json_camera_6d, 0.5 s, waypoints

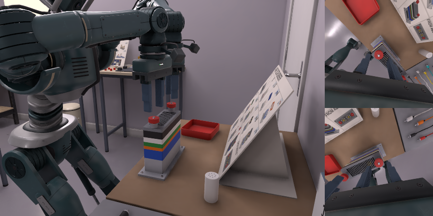R -22 -9 660, 1 95 30, -54 26 -80, 44. L 29 -49 792, 1 95 30, 27 29 -92, 47. Base. Camera 393, -1 -95 -30
{"right": {"position": [-0.022, -0.009, 0.660], "rotation": [0.844, 0.152, -0.513, -0.536, 0.257, -0.804], "gripper": 0.044}, "left": {"position": [0.029, -0.049, 0.792], "rotation": [0.964, -0.092, 0.251, 0.267, 0.288, -0.920], "gripper": 0.047}, "base": [0.000, 0.000, 0.000]}

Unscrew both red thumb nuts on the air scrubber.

{"right": {"position": [-0.021, 0.025, 0.673], "rotation": [0.841, 0.151, -0.519, -0.541, 0.263, -0.799], "gripper": 0.044}, "left": {"position": [0.028, -0.016, 0.801], "rotation": [0.964, -0.091, 0.250, 0.266, 0.287, -0.920], "gripper": 0.044}, "base": [0.000, 0.000, 0.000]}
